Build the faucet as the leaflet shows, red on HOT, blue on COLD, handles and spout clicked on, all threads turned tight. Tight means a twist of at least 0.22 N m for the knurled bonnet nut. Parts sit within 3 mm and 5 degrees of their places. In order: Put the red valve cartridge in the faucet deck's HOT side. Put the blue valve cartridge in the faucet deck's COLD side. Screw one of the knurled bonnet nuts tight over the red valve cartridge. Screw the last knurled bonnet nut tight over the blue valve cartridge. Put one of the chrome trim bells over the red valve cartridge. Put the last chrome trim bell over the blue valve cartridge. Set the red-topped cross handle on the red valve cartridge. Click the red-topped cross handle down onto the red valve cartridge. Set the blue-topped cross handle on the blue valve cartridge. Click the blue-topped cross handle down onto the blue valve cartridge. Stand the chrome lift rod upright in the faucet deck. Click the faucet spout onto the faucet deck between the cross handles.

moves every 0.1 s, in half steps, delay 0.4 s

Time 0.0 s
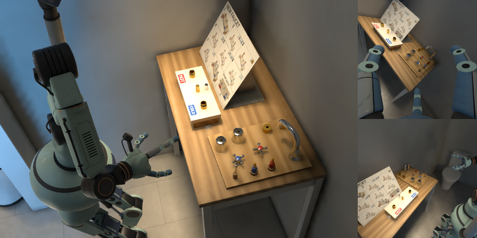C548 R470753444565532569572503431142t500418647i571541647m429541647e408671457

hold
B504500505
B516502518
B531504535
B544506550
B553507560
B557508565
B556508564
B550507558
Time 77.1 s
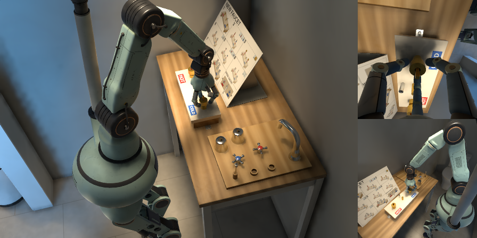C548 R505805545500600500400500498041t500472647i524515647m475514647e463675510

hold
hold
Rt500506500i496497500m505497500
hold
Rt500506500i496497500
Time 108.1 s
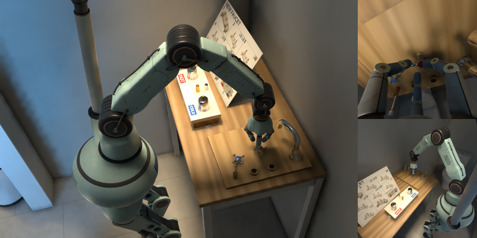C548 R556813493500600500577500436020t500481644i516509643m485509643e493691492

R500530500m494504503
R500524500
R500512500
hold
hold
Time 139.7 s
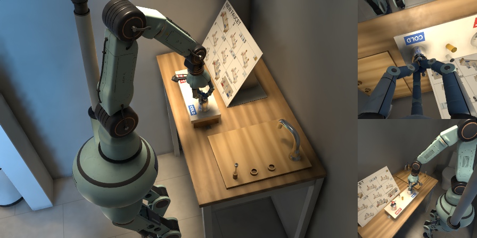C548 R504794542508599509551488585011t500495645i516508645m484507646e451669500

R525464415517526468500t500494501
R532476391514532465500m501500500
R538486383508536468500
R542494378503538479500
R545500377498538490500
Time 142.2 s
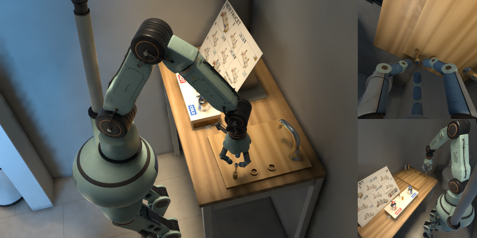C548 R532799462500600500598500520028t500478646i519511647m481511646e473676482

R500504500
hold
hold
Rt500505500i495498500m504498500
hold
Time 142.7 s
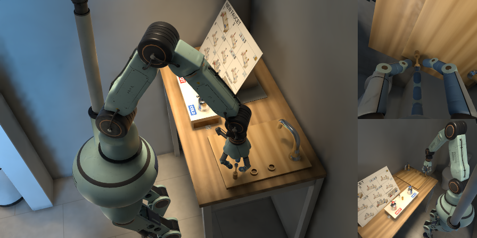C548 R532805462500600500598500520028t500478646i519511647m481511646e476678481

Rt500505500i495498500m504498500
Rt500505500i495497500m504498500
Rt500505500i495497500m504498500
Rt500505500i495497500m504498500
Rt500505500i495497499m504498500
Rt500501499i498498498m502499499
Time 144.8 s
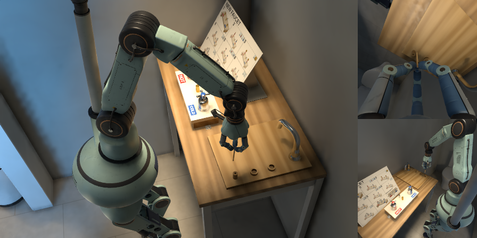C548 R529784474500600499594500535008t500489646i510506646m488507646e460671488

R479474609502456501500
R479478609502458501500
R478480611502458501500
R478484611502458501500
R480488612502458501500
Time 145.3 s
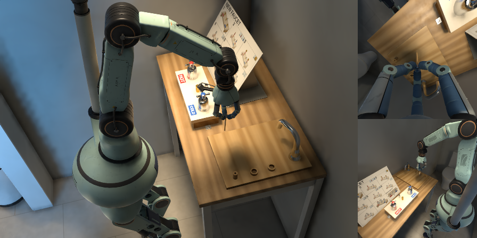C548 R524775504500600499573501568008t500489646i510506646m488507646e450668493

R480490612504458502500
R478496611504456502500
R477500613502456501500
R477508613502456501500
R480518612502458501500
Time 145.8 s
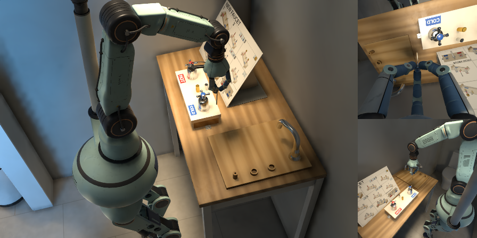C548 R518770534500600499541501591008t500489646i510506646m488507646e450668497

R482532604502460501500
R484546589502466501500
R488552560503476499500
R492548532503488499500
R497530512
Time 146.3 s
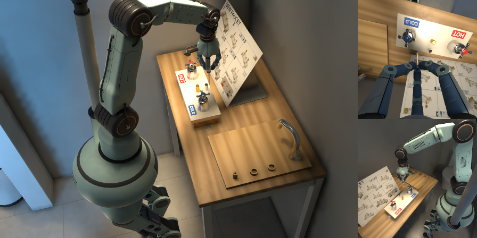C548 R512774563500600499502501600008t500489646i510506646m488507646e457672509

hold
hold
R501500498
hold
hold
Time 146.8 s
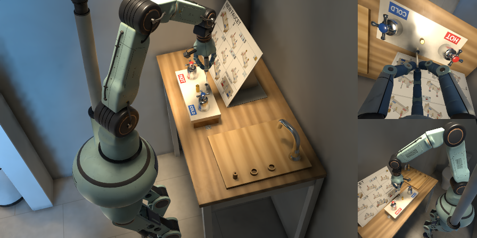C548 R510783572500600500491500600008t500489646i510506646m488507646e461675516

R498506499500500504500
R496512498501500507500
R498520499
R500526500
R498532499
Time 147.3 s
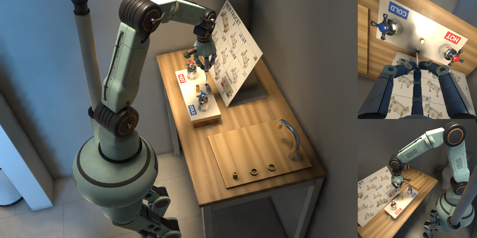C548 R510784572499600500491500600008t500489646i510506646m488507646e461676516

R498536499i488493493m513492492
R500538500
R500526500m509495494
R498518499i494497497
R500506500i494497497m507495496
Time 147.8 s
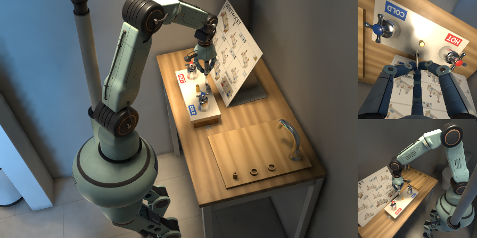C548 R509791572497600501491499600000t500492644i506503644m492505644e464678519

hold
Rt500500502i502502504m499500503
hold
Rt500502501i501501503m501499501
Rt500505500i499499501m504497500
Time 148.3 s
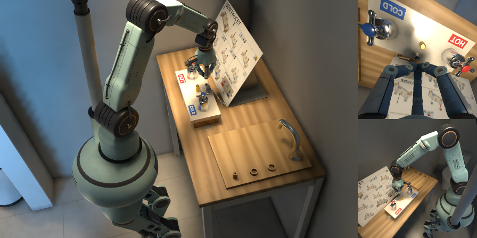C548 R509794572497600501491499600000t500492644i503502643m493505644e465679520

Rt500505500m505497500
Ri498498500
Rt500505497i495496497m505497497
Rt500506497i493495497m507496496
Rt500506497
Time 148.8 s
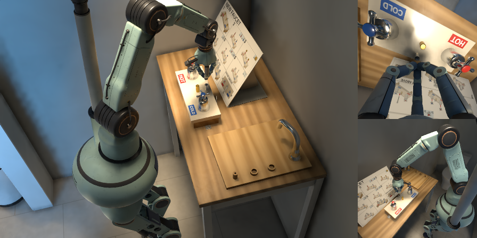C548 R509794572497600501491499600000t500492648i506504647m492505648e465679520

hold
Ri494496496
Ri494496496
hold
Rt500506497
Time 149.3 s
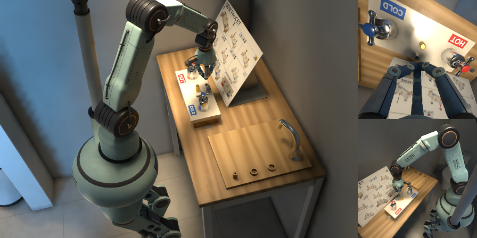C548 R509794572497600501491499600000t500492648i505504648m493504648e465679520

Rm506497496
hold
Rt500505497
Ri495497497
hold
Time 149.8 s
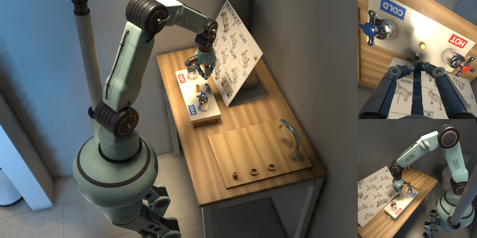C548 R509794572497600501491499600000t500493648i505504647m493504648e465679520

hold
hold
Rm505497497
Ri495497497
hold
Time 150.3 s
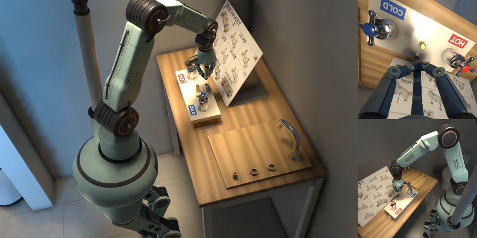C548 R509794572497600501491499600000t500493647i505504647m493504647e465679520

hold
Rt500504497
Ri495498497 B498500500
B490500500
B501500500
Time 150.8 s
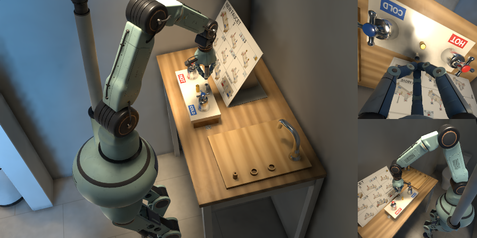C548 R509794572497600501491499600000t500493647i505504647m492504647e465679520

Rt500504498m505497497
hold
hold
Ri496498497
hold
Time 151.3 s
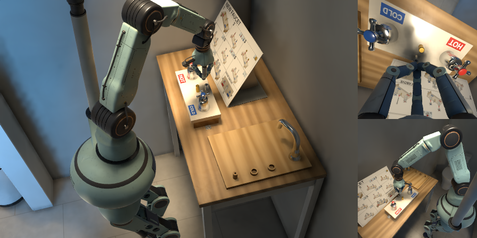C548 R507793571498600501491499600000t500492647i505504647m492504647e464679519

hold
Rm504497497
hold
hold
hold
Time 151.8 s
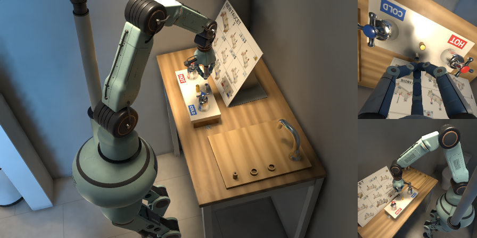C548 R509794572497600501491499600000t500492647i505504646m493504647e465679520

hold
hold
Ri496498498
hold
B498500500
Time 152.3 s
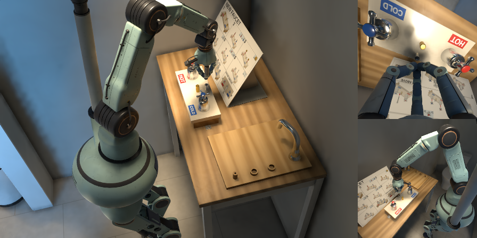C548 R509794572497600501491499600000t500492646i505504646m492503646e465679520

B488500500
B472500499
B457500499
B448500499
B445500499
B447500499
B455500499
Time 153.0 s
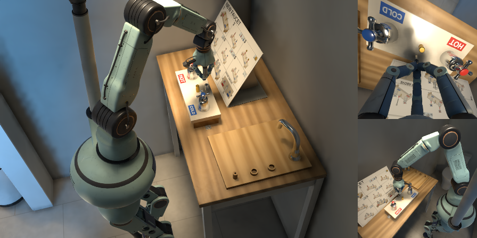C548 R503795570497600500491499600000t500492646i505504646m492503646e455679517

B467500500
B483500500
hold
hold
hold
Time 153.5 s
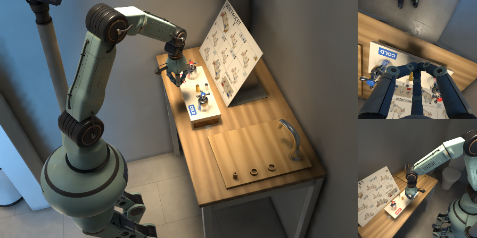C548 R475794562498600501491499600000t500492646i505504646m492503646e430679509

hold
hold
hold
hold
R499512502503506488500
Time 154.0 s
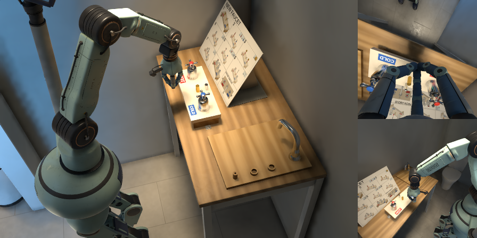C548 R474794561497600501491499600000t500492646i505504646m492503646e430679509

R496522505509514475500
R493526506511516470500
R495526506512518468500
R497522507512516473500
R496520505510512478500
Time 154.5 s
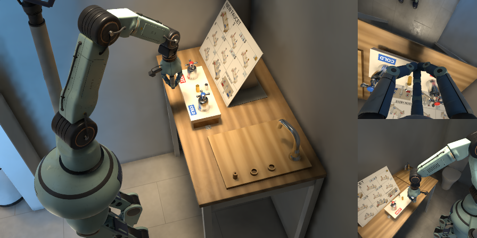C548 R474796562503600502495498600000t500492646i505504646m492503646e428678509

R497518503506510481500
R498516505506510483500
R498514504506510483500
R497514503507508484500
R498514504507508485500
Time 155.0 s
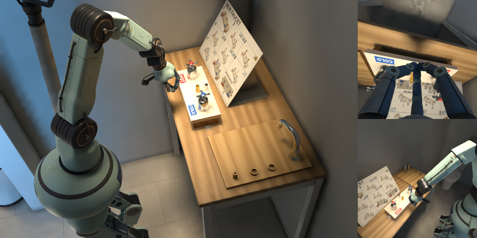C548 R474802563529595510507488599000t500492646i505504646m492503646e424677510

R498514504507510485500
R498516504506512481500
R498518505507512479500
R498522505509514475500
R498526505510516472500
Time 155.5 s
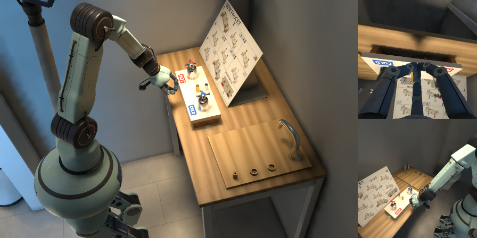C548 R473806565544589512512481597000t500492646i505504646m492503646e424678514

R499526508512514473500
R499522508511512476500
R498512505507508485500
R499504502503504493500
hold
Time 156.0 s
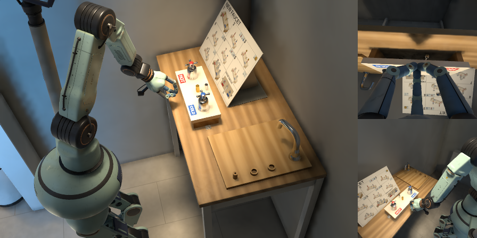C548 R473812566564576512519470593000t500492646i505504646m492503646e424685526

hold
hold
hold
Rt500494499i505503500m495503500
Rm496503500
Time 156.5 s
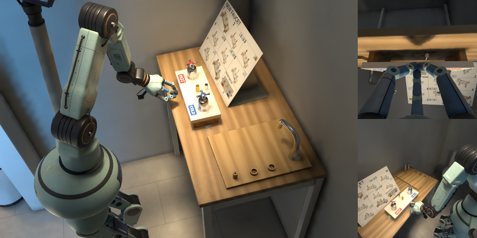C548 R473814567571569512520464591000t500492646i505504646m492503646e423688531

Ri505502500m492505503
Rt500494500i504502500m492505503
Rt500493501i504502500m492505503
Rt500492501i504502500m492505503
Rt500495501i504502500m492505502
Ri504502500m493505502
Ri505502501m493505502
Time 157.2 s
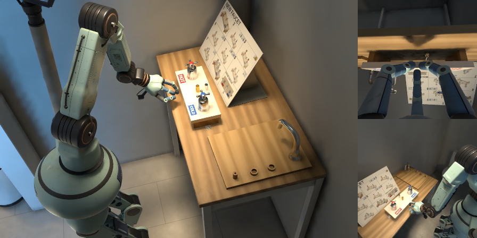C548 R473814567571569512520464591014t500485646i510507646m484508649e423688531

Rm493505502
Rm492504501
Rm492504501
R499502502m495503501
R494510508500496496500m495503501
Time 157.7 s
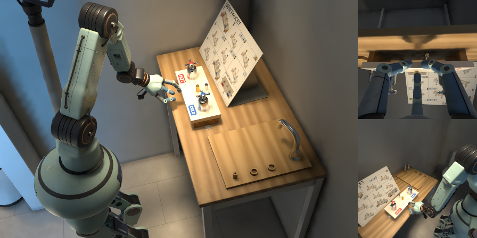C548 R473814567571569512520464591031t500479647i516510646m474515652e423688531

R486520516501494492500m495503500
R481530522503492488500m495503500
R480532524504492486500m495503500
R482528520503492488500m495503500
R486524516502492490500m495503500
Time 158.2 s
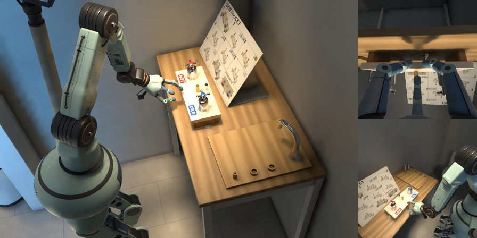C548 R472815568572568513518463591039t500479647i518510647m465520653e423691534

R491514509501496494500m495503500
Rm495503500
R500500500m495503500
Rm495503500
Rm495503500
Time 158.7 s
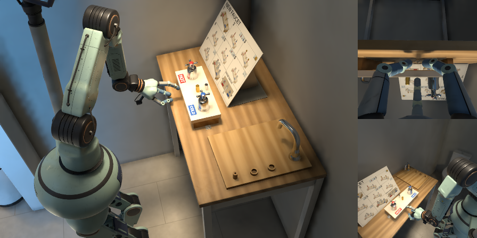C548 R468822574578559520508460591045t500479647i518510647m458524653e421700545

Rm495503499
Rm495503499
R502500501m495503499
Rm495503499
Rm495503499
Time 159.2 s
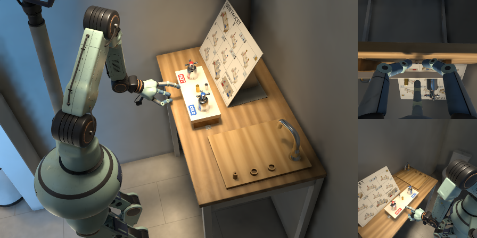C548 R468822574578559520508460591051t500478647i518510647m450529653e421700545

Rm495503499
Rm495503499
Rm495503499
Rm495503499
Rm496502499
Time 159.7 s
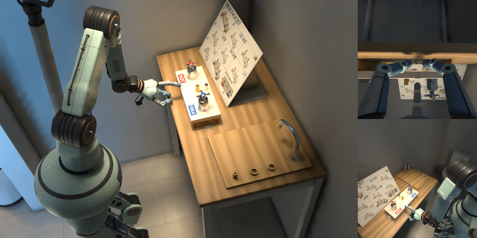C548 R468822574578559520508460591056t500478647i518510647m443533652e422700545

Rm497502499
Rm498501499
Rm498501499
Rm498501499
Rm498501499
Rm497501499
Rm497501499
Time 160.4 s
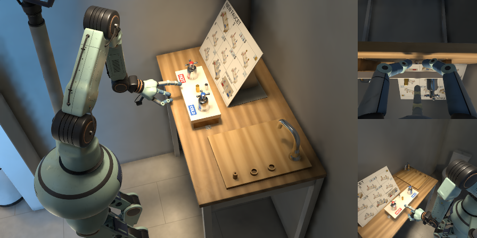C548 R468822574578559520508460591062t500478647i518510647m436537650e422700545

Rm497502499
hold
Rm498501499
R508500501m498501499
R524502504
R536506507m498501499
R540506509
R540506509m498501499
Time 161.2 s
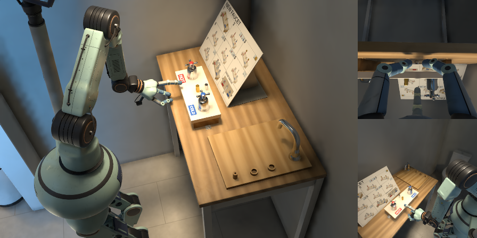C548 R469822574578559520508460591065t500478647i518510647m431540648e422700544

R540504509
R536504507m499501499
R533504508
R529502509
R530502507m501500500
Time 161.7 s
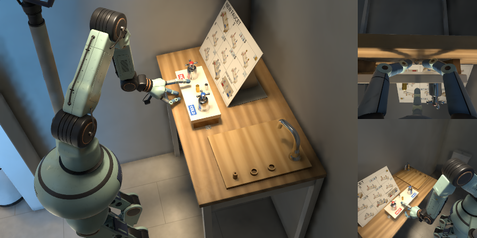C548 R479824576578559519508460591067t500478647i518510647m429541647e428702543

R528502506
R528502506
R522500505
hold
hold
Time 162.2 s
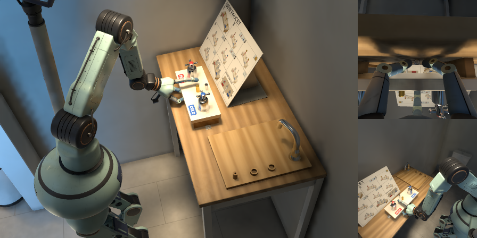C548 R488824578578559519508460591067t500478647i518510647m429541647e433704542

hold
Rt500502500i499499500
hold
Rt500502500
Ri499500500
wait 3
